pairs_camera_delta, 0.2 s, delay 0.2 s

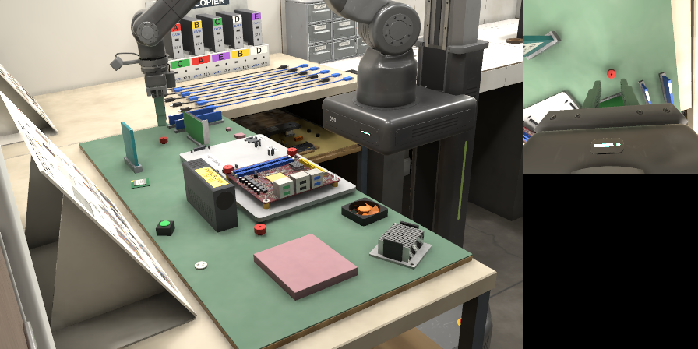R -247 -139 1340, 6 91 40, -16 -39 91, 36. Base. Camera 483, -6 -91 -41

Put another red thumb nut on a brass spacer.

position x=-2 y=+23 z=+13 rotation rx=+0.1 ry=-0.8 rz=+0.0 | base forward=+0 left=+0 turn_left=+0.0
